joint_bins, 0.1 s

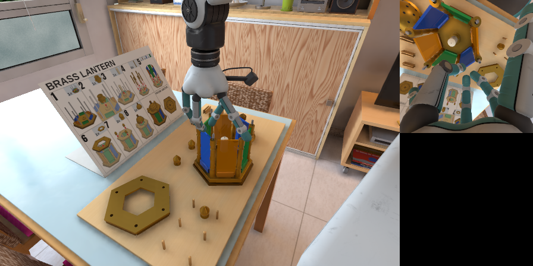R joints -2 20 121 0 39 -75, 499 18 185, -1 -1 -100, 21 98 -1, 15, tips 0 -15 146, 113 -37 129, 9 13 147, -9 12 147, -112 -37 130. Torso joints 693. Camera 146 329 488, 63 -52 -58, -64 -77 -1

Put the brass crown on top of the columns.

128 128 128 128 128 128 24 128 128 128 128 128 128 128 128 128 128 128 128 128 128 128 128
